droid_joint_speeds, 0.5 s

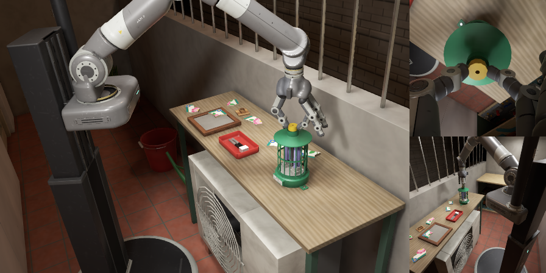R joints -4 49 -8 80 -10 61 2, 708 -8 232, 0 0 -100, 92 -39 0, 24, tips 0 -25 176, 30 99 175, 0 22 178, -30 99 175. Torso joints 906. Base. Camera 517 -1191 883, -8 86 -50, 99 4 -10

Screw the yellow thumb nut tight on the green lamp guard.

[-0.31, 0.07, -0.50, 0.00, 0.46, 0.07, 1.77, 0.94, 0.000, 0.000, 0.000, 0.000, 0.000, 0.000, 0.000, 0.000, 0.000, 0.000, 0.000, 0.000, 0.000, 0.000, 0.000, 0.000]
